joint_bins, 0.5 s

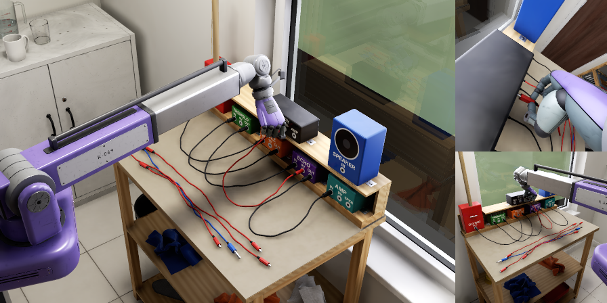R joints -25 92 280 -26 -95 104, 777 260 987, 2 19 -98, 19 -97 -18, 0, tips 16 39 104, 19 57 103, 7 32 70, -8 29 65, -17 31 57. Torso joints 683. Base. Camera 221 -1122 2053, 22 76 -61, 96 -28 0

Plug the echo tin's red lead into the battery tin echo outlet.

128 128 133 128 128 128 0 128 128 128 128 128 128 128 128 128 128 128 128 128 128 128 128 128 128 128
